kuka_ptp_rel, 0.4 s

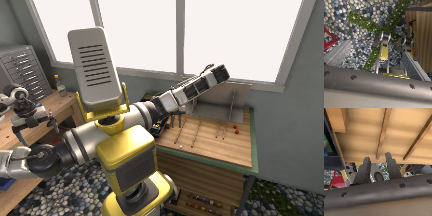R joints 42 121 -72 133 -71 71 44, 139 -396 91, -29 22 -93, -60 -80 0, 32. L joints 118 65 -86 131 -61 104 -110, 290 230 278, 0 0 -100, 0 -100 0, 110. Torso joints 365. Base. Camera -480 136 768, 68 -48 -56, -60 -80 -5

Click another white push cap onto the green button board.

R: PTP_REL {A1 0.23, A2 9.20, A3 -16.65, A4 2.67, A5 5.47, A6 -9.49, A7 -0.93}
L: PTP_REL {A1 -0.03, A2 -0.05, A3 -0.03, A4 -0.01, A5 -0.04, A6 -0.03, A7 0.02}
